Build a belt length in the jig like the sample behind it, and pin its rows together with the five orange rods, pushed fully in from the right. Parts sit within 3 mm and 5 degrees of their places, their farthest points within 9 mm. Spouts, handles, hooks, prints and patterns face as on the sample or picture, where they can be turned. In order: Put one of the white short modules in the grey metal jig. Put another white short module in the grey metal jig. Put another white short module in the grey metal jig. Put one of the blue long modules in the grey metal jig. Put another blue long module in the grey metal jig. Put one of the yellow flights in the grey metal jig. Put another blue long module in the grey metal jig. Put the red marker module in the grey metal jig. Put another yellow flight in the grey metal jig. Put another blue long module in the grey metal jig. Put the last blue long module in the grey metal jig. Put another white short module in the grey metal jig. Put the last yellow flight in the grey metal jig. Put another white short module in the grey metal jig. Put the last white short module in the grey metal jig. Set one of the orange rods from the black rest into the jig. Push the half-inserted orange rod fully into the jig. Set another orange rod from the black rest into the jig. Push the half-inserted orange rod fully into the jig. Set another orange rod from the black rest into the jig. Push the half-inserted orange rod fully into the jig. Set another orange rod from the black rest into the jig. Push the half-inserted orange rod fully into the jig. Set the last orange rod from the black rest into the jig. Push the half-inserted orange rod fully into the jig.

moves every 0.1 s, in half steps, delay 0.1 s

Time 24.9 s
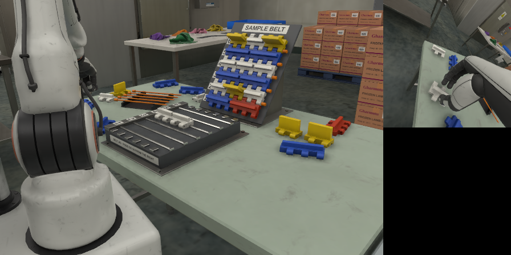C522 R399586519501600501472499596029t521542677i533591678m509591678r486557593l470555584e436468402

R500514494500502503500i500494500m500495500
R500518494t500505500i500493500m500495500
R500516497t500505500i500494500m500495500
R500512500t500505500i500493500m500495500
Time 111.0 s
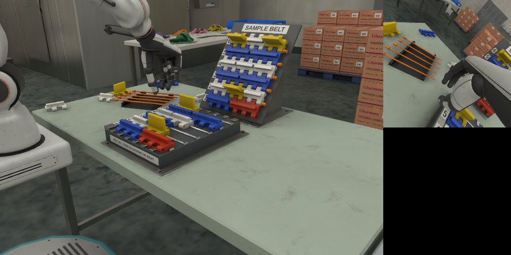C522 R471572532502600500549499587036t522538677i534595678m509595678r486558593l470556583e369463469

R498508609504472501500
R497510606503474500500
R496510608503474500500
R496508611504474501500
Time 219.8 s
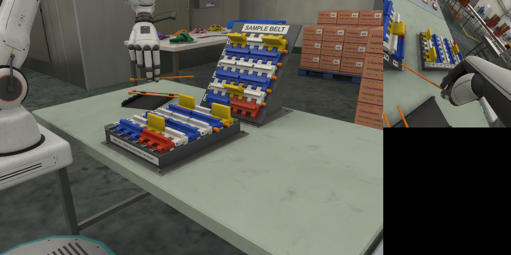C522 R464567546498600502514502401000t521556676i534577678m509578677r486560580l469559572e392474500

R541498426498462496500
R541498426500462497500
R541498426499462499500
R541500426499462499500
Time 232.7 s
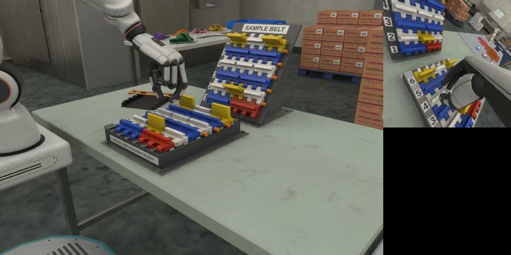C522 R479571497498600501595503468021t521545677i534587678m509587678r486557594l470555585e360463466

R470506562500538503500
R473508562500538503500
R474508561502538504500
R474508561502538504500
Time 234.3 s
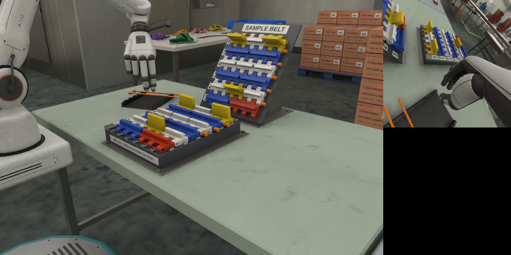C522 R458576555501600505502505400021t521545677i534587678m509587678r486557594l470555585e394477507

R482508564503538503500
R479510567504538501500
R478516572506536503500
R477526582506530503500
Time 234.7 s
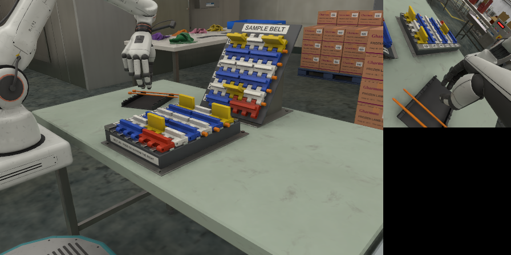C522 R453578570503600505473506404021t521545677i534587678m509587678r486557594l470555585e400487519

R479534576504520501500
R484540553
R494532524504502501500
R498516509
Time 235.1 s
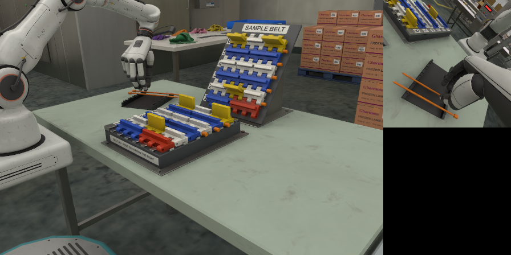C522 R449584583504600505461506408021t521545677i534587678m509587678r486557594l470555585e402495527

hold
hold
hold
hold
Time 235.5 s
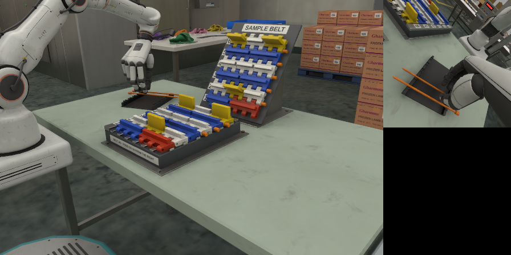C522 R449587584503600506461507408021t521545677i534587678m509587678r486557594l470555585e402496527

hold
R501498496
hold
R501498496
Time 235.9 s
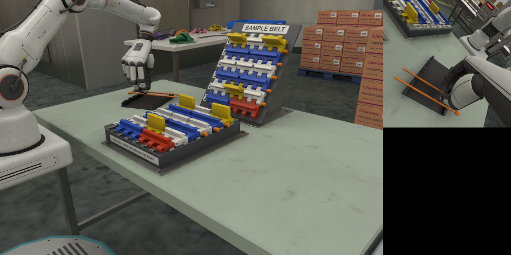C522 R449587584503600506461507408021t521545677i534587678m509587678r486557594l470555585e402496527

hold
hold
R497518500t500502500i500497500m500498500
R496536502t500505500i500494500m500496500
R496530502t500505500i500494500m500496500
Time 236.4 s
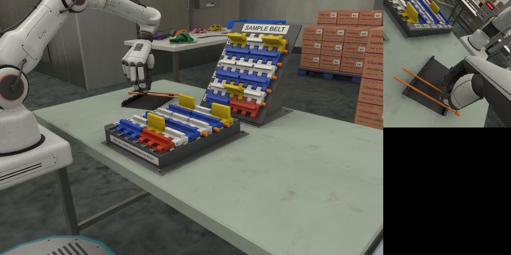C522 R449588584503600507461507408020t521546677i534587678m509587678r486557594l470555585e403497527

R499510499t500505500i500493500m500495500
Rt500505500i500493500m500495500
Rt500505500i500493499m500495500
Rt500505500i500495499m500495500
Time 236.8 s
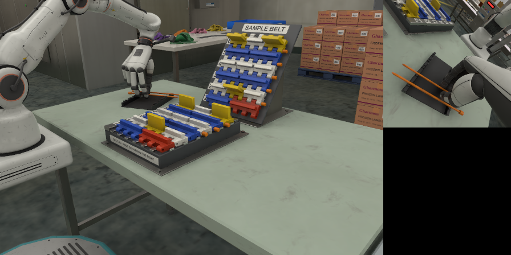C522 R449592585503600506461507408007t522552677i534579679m509581678r486557594l470555585e403498528

Rt500500499i499498499m500495500
Rt500502499i499498499m500498500
Rt501510497i498494498m500497498r500500499l500500498
Rt502520494i498491497m499495496r500500496l501500496
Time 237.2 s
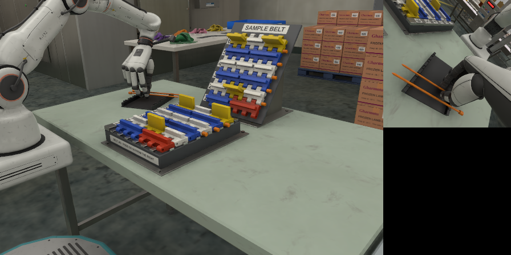C522 R449592585503600507461507408003t521552677i534576678m509576678r486557594l470555585e403498528

Rt502525491i497488496m499491495l501501496
Rt502523492r500500496l501501496
Ri497487495r500500496l501501496
Rr500500496
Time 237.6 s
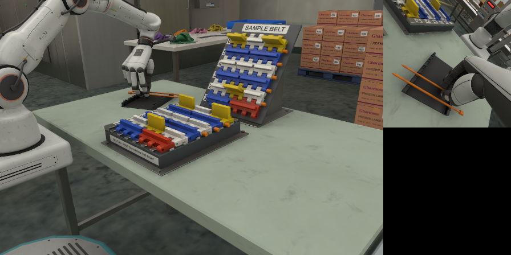C522 R449592585503600507461507408000t521555676i534576679m509577677r486557589l470556581e403498528

R499492499r500501496l500501497
R500480497r500501496l500501497
R503454494
R505432486501498501500i497488495r499501496l500501497
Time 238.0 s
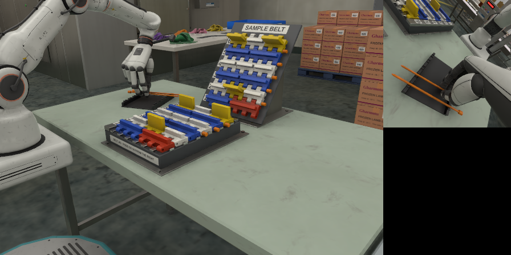C522 R449591585503600507461507408000t521555676i534576678m509577678r486558584l470557576e403497528

R514418467500490500500
R523416448499482501500
R530434432499472501500r500502498l500501499
R535456423497466500500
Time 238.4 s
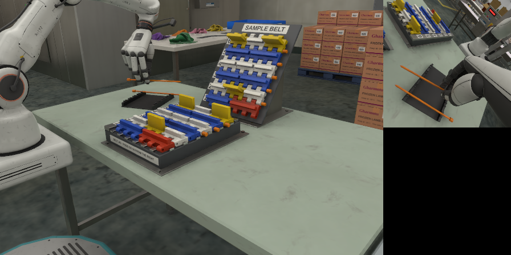C522 R453572577502600508471508405000t521555676i534575678m509577678r486559581l469558573e400486518

R535474421496464499500
R536486419496462499500
R536494419497462500500
R536498419497462500500
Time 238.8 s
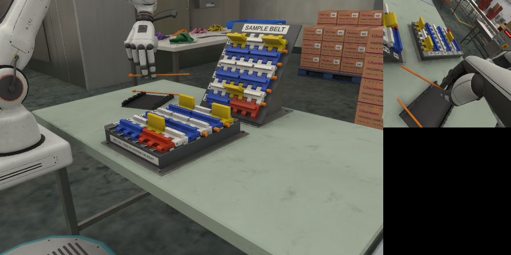C522 R460567562500600507495507400000t521555676i534575678m509577678r486560580l469559573e396479509

R535500421496462499500
R533498422497462497500
R535498421499462499500
R536498419499462499500
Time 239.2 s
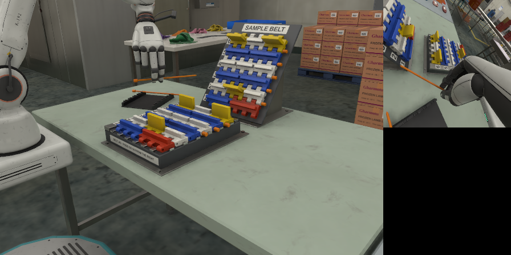C522 R468567542498600506528507404000t521555676i534575678m509577678r486560580l469559573e389470493

R535498421497462497500
R536498419497462497500
R535498421497462497500
R535500421497462497500
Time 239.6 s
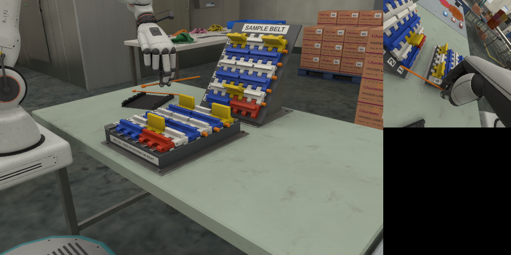C522 R475567528496600505551506414000t521555676i534575678m509577678r486560580l469559573e384467484

R535498421500464497500
R536498419500462497500
R535498421498462496500
R533500422498462496500
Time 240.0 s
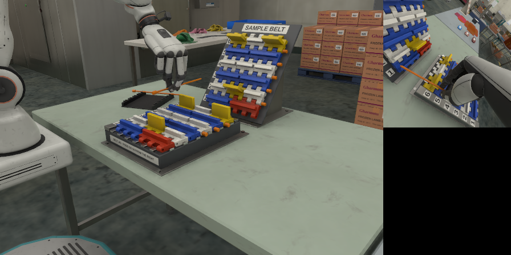C522 R483567510496600503574506433000t521555676i534575678m509577678r486560580l469559573e377464475

R533500422500462497500
R535498421500462497500
R535498421498462496500
R535500423500464497500
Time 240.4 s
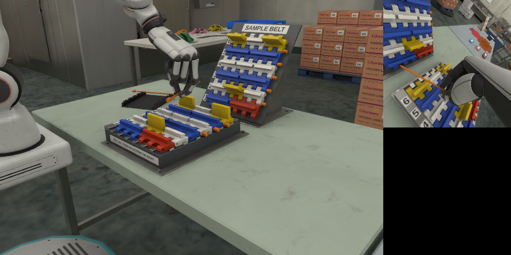C522 R492567491495600502592505460000t521555676i534575678m509577678r486560580l469559573e370463469

R531498428501466496500
R530498435501470496500
R527498438498472496500
R526498442500472497500
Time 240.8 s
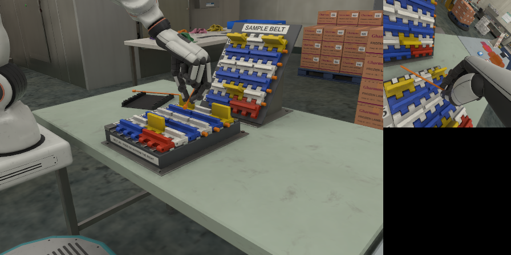C522 R498566478496600501598504483000t521555676i534575678m509577678r486560580l469559573e372463469

R526498442500474497500
R527498441500474497500t503521492m499489494r499501499
R526498442500472497500
R527498441500470497500
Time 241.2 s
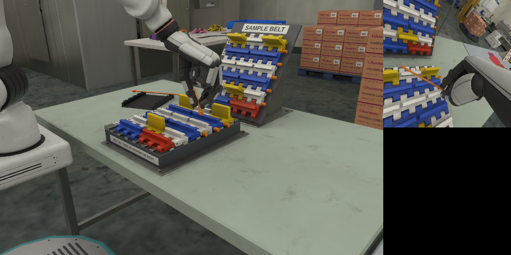C522 R505566463497600500600503506000t521555676i534575678m508577677r486561579l469559573e379464466

R528500437501468499500
R531500428501466499500
R532498424500464497500
R535500423500462497500
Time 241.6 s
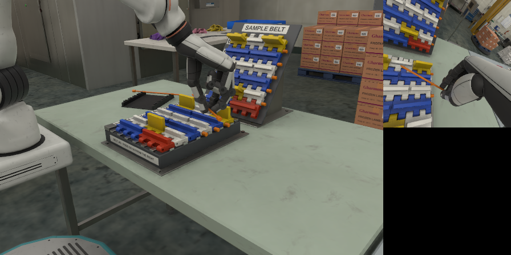C522 R512566449498600500595502531000t521555676i534575678m508577677r485561579l469559573e392467460

R535504423501462499500
R534510425501462499500
R533526422501466499500
R535542421501470499500
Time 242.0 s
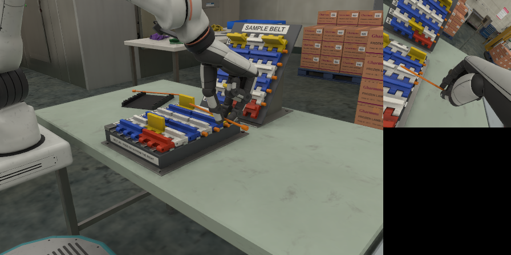C522 R520568431499600500582501557000t521555676i534575678m508577677r485561579l469559573e408476448

R528562437500476500500
R518572457499486499500
R509564478499494499500
R501544493
